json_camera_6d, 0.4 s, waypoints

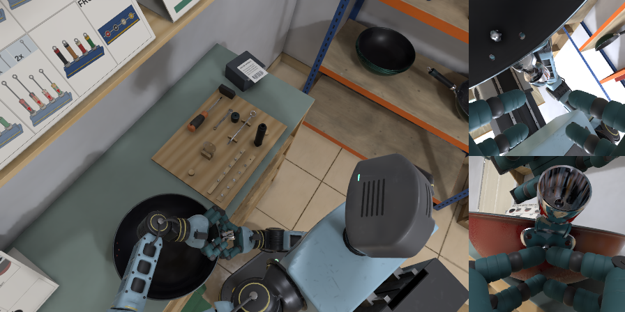R -66 260 1033, -91 -7 -41, -6 -95 31, 0, tips 19 -8 110, 19 7 109, -19 4 110, -19 -7 117. L -18 219 954, 83 18 53, 22 -98 0, 36, tips 19 26 111, 19 -26 111, -19 -26 110, -19 26 111. Base. Camera 1090, 9 -46 -88
{"right": {"position": [-0.066, 0.260, 1.033], "rotation": [0.410, -0.311, -0.857, -0.064, -0.947, 0.313], "gripper": 0.000, "thumb": [0.019, -0.008, 0.110], "index": [0.019, 0.007, 0.109], "middle": [-0.019, 0.004, 0.110], "ring": [-0.019, -0.007, 0.117]}, "left": {"position": [-0.018, 0.219, 0.954], "rotation": [-0.518, -0.120, 0.847, 0.218, -0.976, -0.005], "gripper": 0.036, "thumb": [0.019, 0.026, 0.111], "index": [0.019, -0.026, 0.111], "middle": [-0.019, -0.026, 0.110], "ring": [-0.019, 0.026, 0.111]}, "base": [0.000, 0.000, 0.000]}

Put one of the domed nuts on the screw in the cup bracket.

{"right": {"position": [-0.066, 0.260, 1.032], "rotation": [0.409, -0.311, -0.858, -0.064, -0.947, 0.314], "gripper": 0.000, "thumb": [0.019, -0.006, 0.108], "index": [0.019, 0.002, 0.105], "middle": [-0.019, 0.002, 0.109], "ring": [-0.019, -0.005, 0.116]}, "left": {"position": [0.002, 0.225, 0.980], "rotation": [-0.515, 0.459, 0.723, -0.147, -0.879, 0.453], "gripper": 0.037, "thumb": [0.019, 0.027, 0.111], "index": [0.019, -0.027, 0.111], "middle": [-0.019, -0.026, 0.111], "ring": [-0.019, 0.026, 0.111]}, "base": [0.000, 0.000, 0.000]}
